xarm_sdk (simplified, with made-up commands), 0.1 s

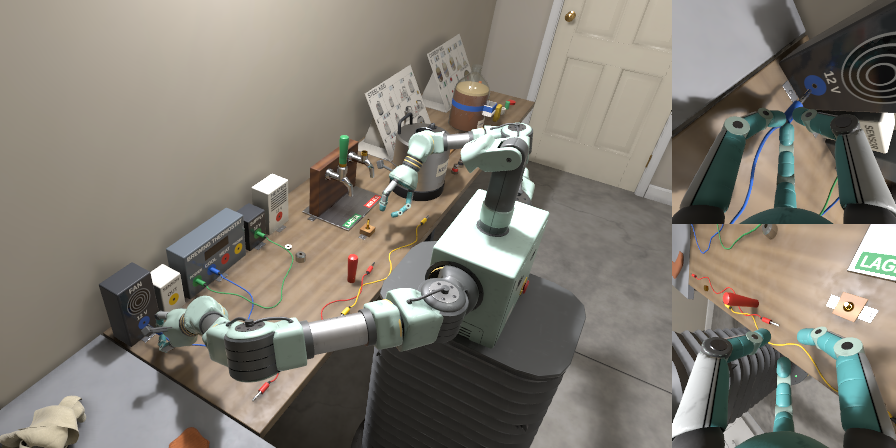R 416 -325 142, 14 63 -76, -16 -74 -65, 36, tips 0 -26 147, 23 13 147, -23 13 147. L 667 394 57, 70 -2 -71, 71 -2 70, 9, tips 0 20 146, 8 -2 144, -9 -1 143. Base. Camera -147 964 1105, 40 -70 -59, -85 -53 5
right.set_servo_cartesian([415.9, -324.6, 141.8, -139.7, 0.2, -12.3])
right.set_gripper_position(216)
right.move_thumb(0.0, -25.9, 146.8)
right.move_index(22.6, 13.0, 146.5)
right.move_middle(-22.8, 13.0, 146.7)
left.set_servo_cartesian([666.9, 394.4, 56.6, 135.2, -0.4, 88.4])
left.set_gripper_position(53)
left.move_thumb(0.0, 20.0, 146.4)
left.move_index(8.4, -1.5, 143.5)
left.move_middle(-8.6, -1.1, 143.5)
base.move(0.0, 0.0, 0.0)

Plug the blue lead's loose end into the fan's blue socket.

right.set_servo_cartesian([415.8, -324.5, 141.9, -139.6, 0.2, -12.3])
right.set_gripper_position(215)
right.move_thumb(0.0, -25.8, 146.8)
right.move_index(22.7, 12.9, 147.2)
right.move_middle(-23.1, 13.3, 147.2)
left.set_servo_cartesian([669.3, 392.7, 56.2, 135.6, -0.1, 87.9])
left.set_gripper_position(0)
left.move_thumb(0.0, 19.8, 146.3)
left.move_index(-2.7, -0.6, 137.7)
left.move_middle(3.4, 0.3, 137.1)
base.move(0.2, -0.1, 0.0)
